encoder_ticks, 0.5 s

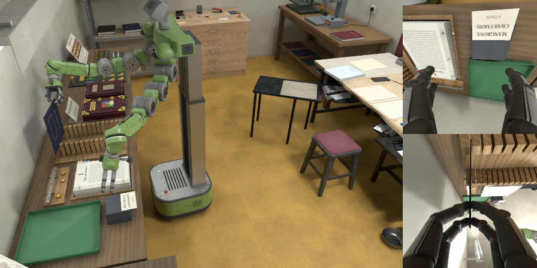R joints -1 61 14 33 93 -115 -124, 725 23 255, 8 81 -58, -99 10 0, 0, tips 18 -5 145, 18 7 145, -18 6 146, -18 -6 146. L joints 59 75 6 21 67 -129 -104, 485 700 200, 28 -19 -94, 13 98 -16, 126, tips 18 74 147, 18 -74 147, -18 -74 147, -18 74 147. Torso joints 685. Base. Camera 401 1860 1208, -24 -77 -58, -95 31 -1
2033,2741,2202,2421,3103,735,642,0,18,-5,145,18,7,145,-18,6,146,-18,-6,146,2718,2904,2119,2291,2806,580,865,126,18,74,147,18,-74,147,-18,-74,147,-18,74,147,685,0,0,2048

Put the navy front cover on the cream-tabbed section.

2040,2755,2212,2428,3299,829,628,0,18,22,127,18,-32,117,-18,-34,115,-18,33,114,2718,2904,2119,2291,2806,580,865,126,18,74,147,18,-74,147,-18,-74,147,-18,74,147,685,0,0,2048
